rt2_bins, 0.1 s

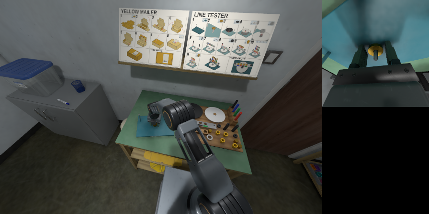R 487 339 28, -1 0 -100, 4 -100 0, 47. Base. Camera 17 184 773, 65 15 -74, 22 -98 0

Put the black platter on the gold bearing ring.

0 128 128 128 128 128 128 128 128 128 128
